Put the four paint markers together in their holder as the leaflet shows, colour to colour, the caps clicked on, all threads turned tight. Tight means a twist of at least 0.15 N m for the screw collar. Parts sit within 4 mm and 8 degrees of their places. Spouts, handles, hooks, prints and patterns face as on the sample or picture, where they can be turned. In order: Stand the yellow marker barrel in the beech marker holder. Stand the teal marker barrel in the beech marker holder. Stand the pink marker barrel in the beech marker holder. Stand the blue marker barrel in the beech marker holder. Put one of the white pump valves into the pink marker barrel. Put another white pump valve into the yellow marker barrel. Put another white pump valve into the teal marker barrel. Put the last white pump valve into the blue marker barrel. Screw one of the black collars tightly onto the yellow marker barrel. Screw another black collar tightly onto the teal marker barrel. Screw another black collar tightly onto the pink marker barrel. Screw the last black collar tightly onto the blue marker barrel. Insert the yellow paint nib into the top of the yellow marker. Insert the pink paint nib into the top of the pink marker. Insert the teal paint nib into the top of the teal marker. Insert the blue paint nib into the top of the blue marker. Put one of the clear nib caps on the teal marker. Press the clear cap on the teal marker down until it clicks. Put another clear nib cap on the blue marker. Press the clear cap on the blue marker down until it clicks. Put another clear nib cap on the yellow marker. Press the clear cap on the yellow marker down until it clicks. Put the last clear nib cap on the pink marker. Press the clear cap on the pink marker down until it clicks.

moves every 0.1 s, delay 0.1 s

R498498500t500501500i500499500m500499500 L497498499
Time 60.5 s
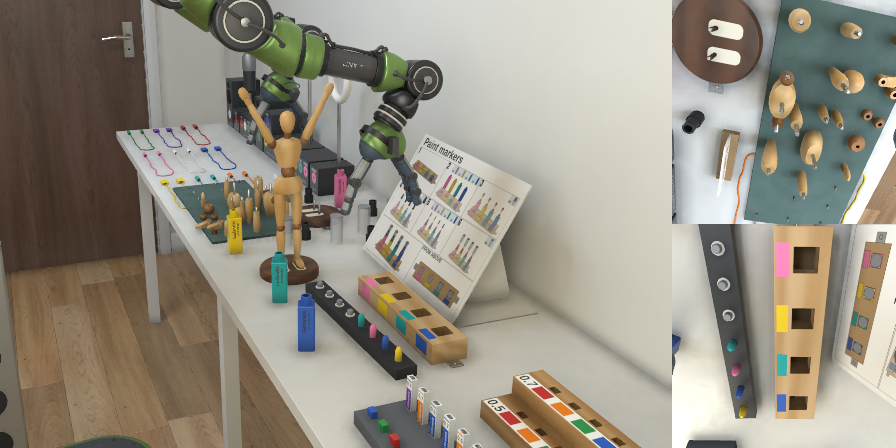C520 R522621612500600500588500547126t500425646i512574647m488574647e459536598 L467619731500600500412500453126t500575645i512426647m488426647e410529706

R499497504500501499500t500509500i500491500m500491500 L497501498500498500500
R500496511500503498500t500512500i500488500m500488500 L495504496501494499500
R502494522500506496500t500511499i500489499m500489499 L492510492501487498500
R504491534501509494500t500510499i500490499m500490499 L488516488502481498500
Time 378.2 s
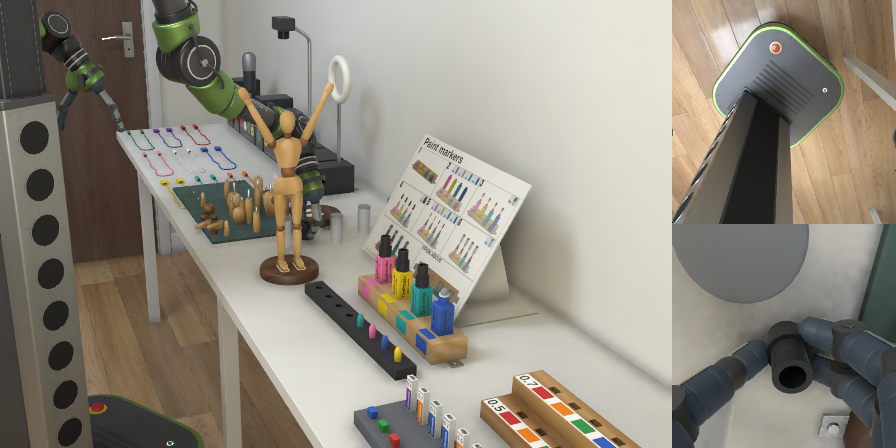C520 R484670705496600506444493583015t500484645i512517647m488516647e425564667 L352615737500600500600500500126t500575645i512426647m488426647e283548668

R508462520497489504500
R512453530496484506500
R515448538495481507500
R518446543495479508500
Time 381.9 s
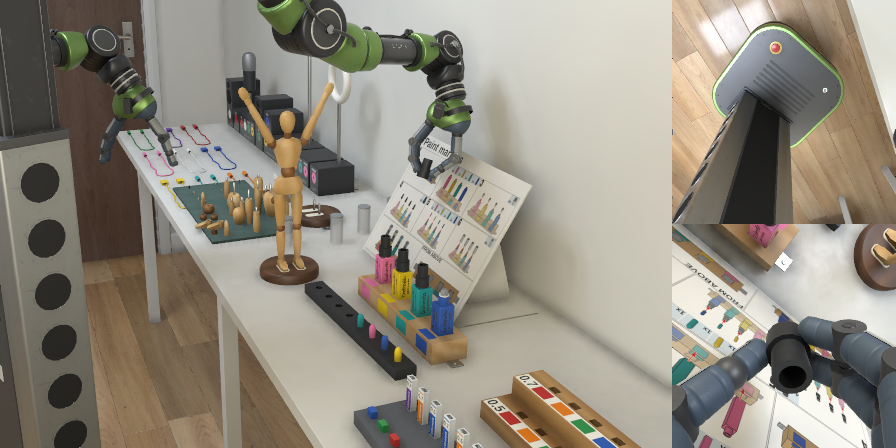C520 R551615639462591482414473543015t500484645i512517647m488516646e492541599 L401615657500600500598500482126t500575645i512426647m488426647e322548599

B470440480
B472443480
R498498501 B475448482
B478454484
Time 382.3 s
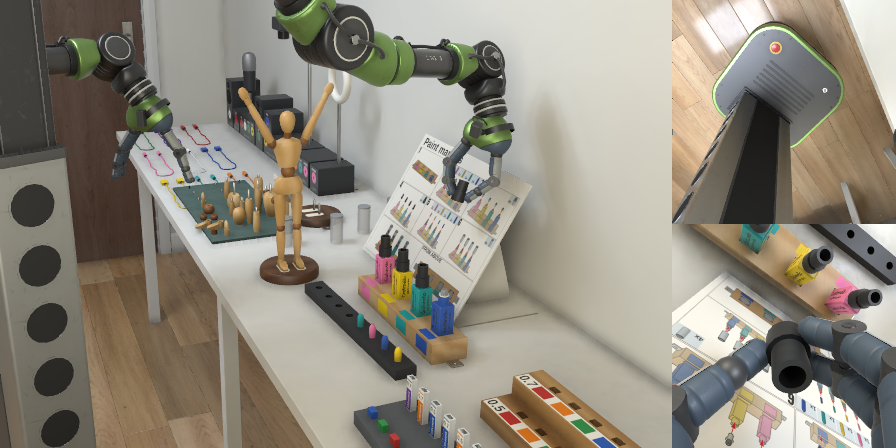C520 R561616607461591484416473547015t500484645i512517647m488516646e499541575 L412615633499600500597501477126t500575645i512426647m488426647e329548582

B480460486
B483465488
B487472491
B490479493
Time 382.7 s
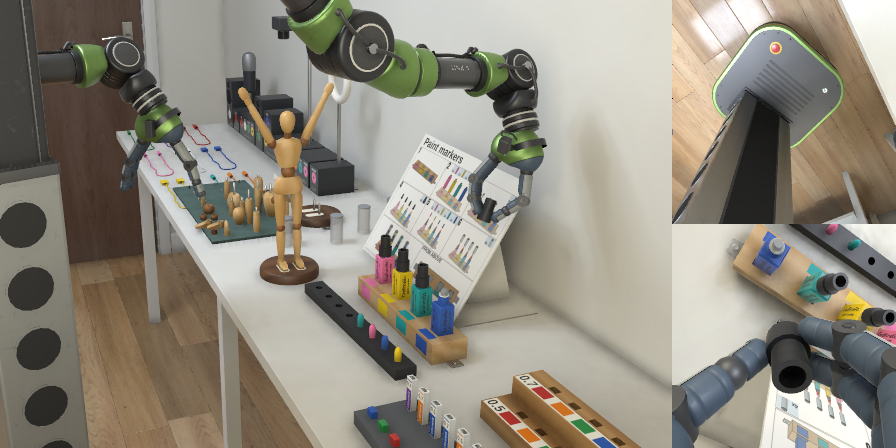C520 R568615579461591486419473551015t500484645i512517647m488516646e506540548 L421615611499600500596501472126t500575645i512426647m488426647e337548563

B494487495
B497494498
hold
hold
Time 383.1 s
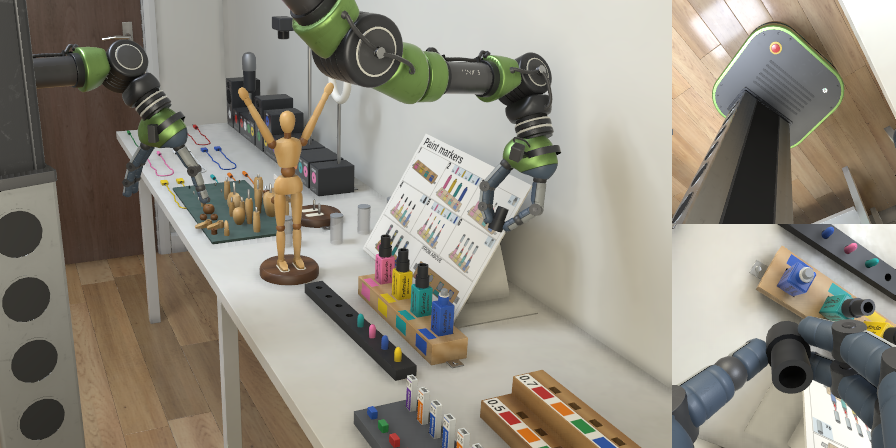C520 R570615572461591487419473552015t500484645i512517647m488516646e507540543 L423615606499600500596501471126t500575645i512426647m488426647e338548560

hold
hold
hold
hold
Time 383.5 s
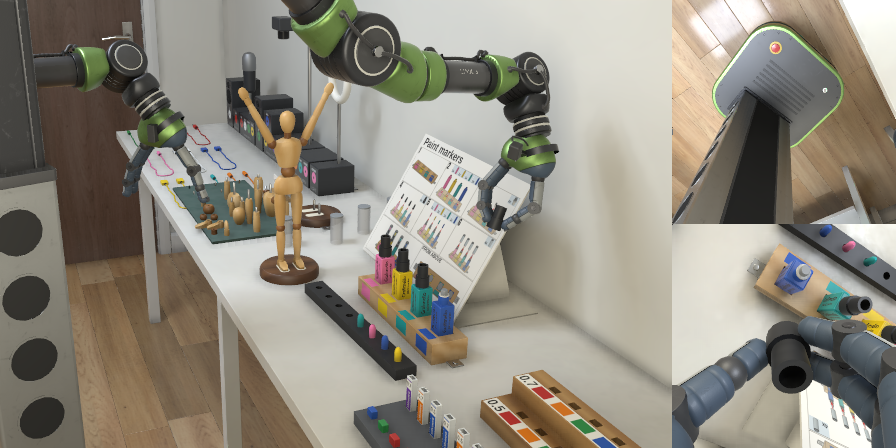C520 R570615573461591486419473552015t500484645i512517647m488516646e506541544 L423615607500600500596500471126t500575645i512426647m488426647e337548560

hold
hold
hold
R495501500501497498500
